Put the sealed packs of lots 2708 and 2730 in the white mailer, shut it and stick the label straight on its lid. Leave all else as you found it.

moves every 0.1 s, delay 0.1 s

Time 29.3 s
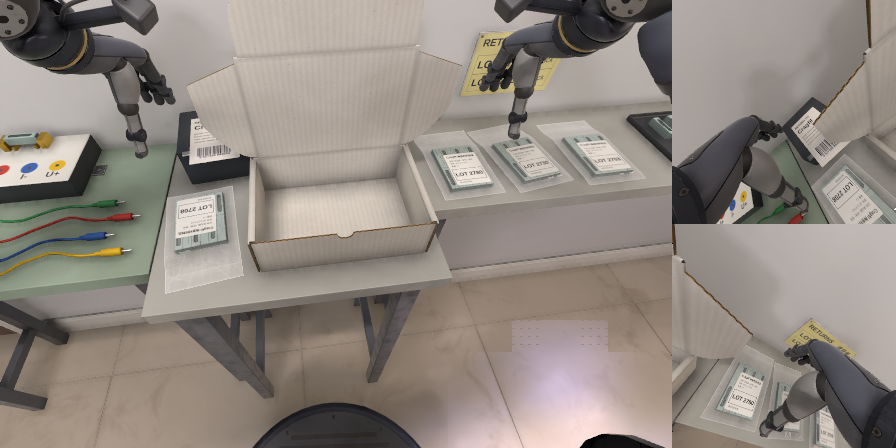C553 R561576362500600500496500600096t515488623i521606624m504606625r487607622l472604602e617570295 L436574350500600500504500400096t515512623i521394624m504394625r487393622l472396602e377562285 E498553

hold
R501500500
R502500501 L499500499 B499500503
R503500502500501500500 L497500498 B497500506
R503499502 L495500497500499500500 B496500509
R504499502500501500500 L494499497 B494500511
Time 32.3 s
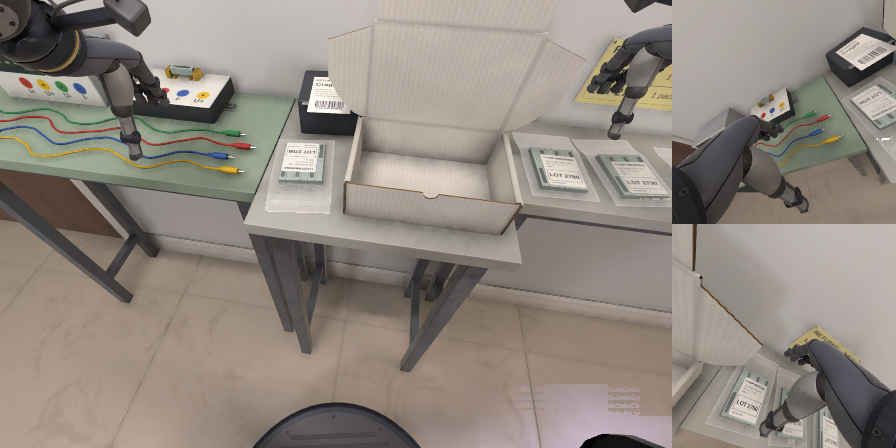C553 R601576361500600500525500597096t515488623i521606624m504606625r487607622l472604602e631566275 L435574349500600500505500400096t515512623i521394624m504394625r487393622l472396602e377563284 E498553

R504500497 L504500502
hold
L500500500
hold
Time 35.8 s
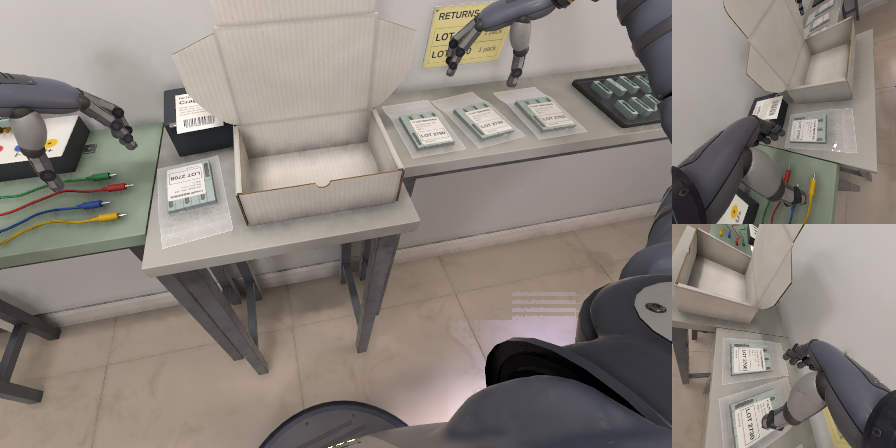C553 R565581393499600500405499532088t515495624i521599626m504598625r488599622l472599605e606567321 L418581338500600500435500424088t515505624i521402625m504401625r488401622l472401605e377569257 E476553

R509503502500481500500 L512503512500519500500
R510502502500480500500 L513503512500519500500
R510503503500480499500 L513503512500519500500
R509503503500481499500 L512504512500519500500
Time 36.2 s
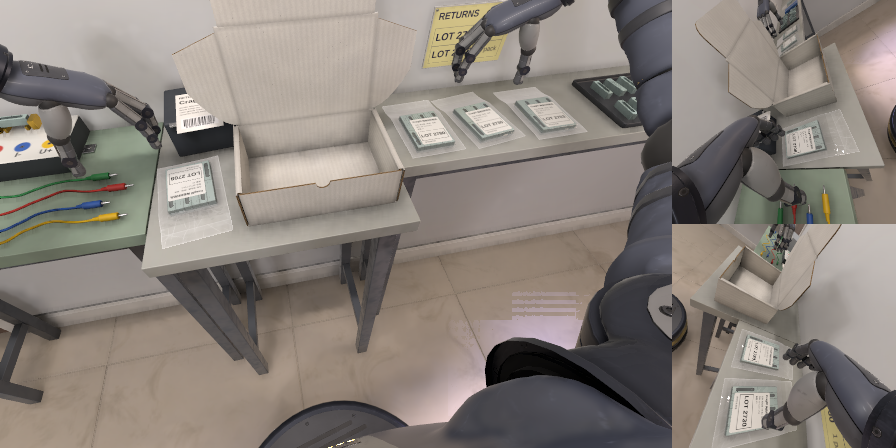C553 R569582394500600500400499503088t515495624i521599626m504598625r488599622l472599605e599565327 L424583343500600500416500446088t515505624i521402625m504401625r488401622l472401605e384569267 E476553

R509503502500481500500e485487513 L510503510501517500500
R509502502500481500500e486482512 L508502508501514500500e511493513
R508502502500483500500e488478509 L505501504500508500500e506494507
R506501501500487499500e492478507
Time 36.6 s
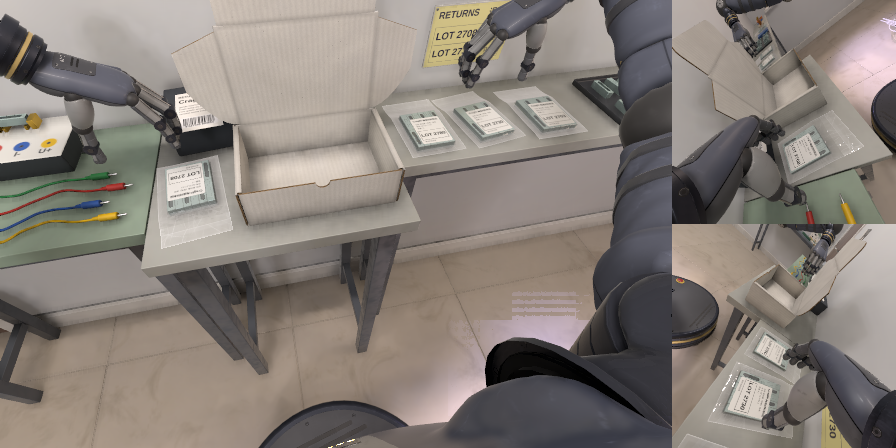C553 R573584395499600500403499475088t515495624i521599626m504598625r488599622l472599605e593558332 L428584347500600500406500467088t515505624i521402625m504401625r488401622l472401605e389567273 E476553

R505500500500493499500e496486503 Le500500500
Re499495501
hold
R500500501500500500500
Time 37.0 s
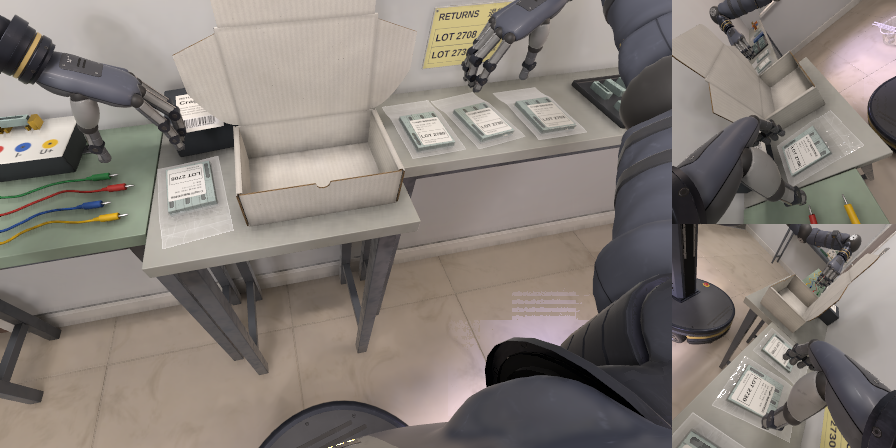C553 R574584395500600500406500466088t515495624i521599626m504598625r488599622l472599605e592554333 L428584348500600500405500468088t515505624i521402625m504401625r488401622l472401605e389567273 E476553

hold
hold
R500510499 L505509501
R501521500 L512520502
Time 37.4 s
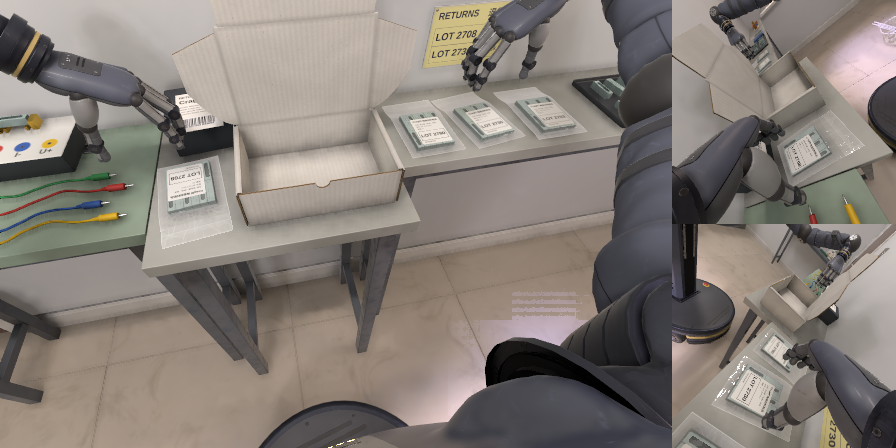C553 R574584395500600500406500466088t515495624i521599626m504598625r488599622l472599605e592555333 L428584348500600500405500468088t515505624i521402625m504401625r488401622l472401605e389568273 E476553

R502532501500499500500 L519530504
R502536501 L522534505
R501532500 L517532503
R501525499 L510526501
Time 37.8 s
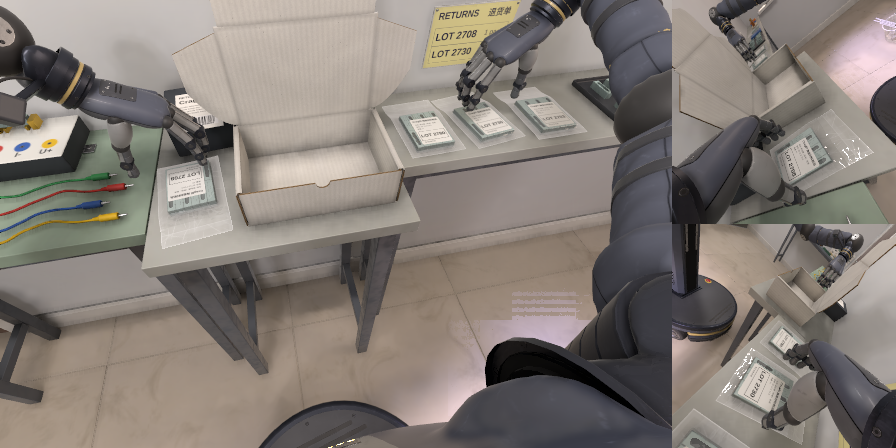C553 R575598395500600499406500465088t515495624i521599626m504598625r488599622l472599605e593561331 L436597349500600500405500468088t515505624i521402625m504401625r488401622l472401605e392575273 E476553

R500520499 L504522500
R500516500 L501519500
R500510500 L500511500500499500500
R500503500
